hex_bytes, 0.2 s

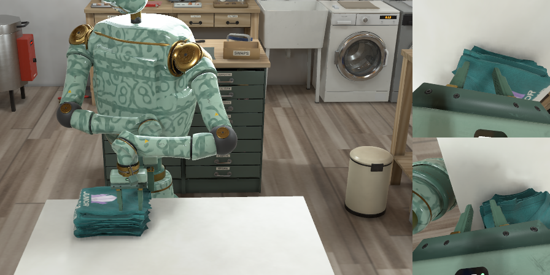R -187 942 1826, 2 99 -15, 14 -15 -98, 37. L -234 920 1645, 1 100 0, -100 1 -6, 50. Base. Camera 1803, 0 38 92, 100 -1 0

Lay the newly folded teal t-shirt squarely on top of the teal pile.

8257EE7E582D7FC80DA1C8008008008008008008B0800800800
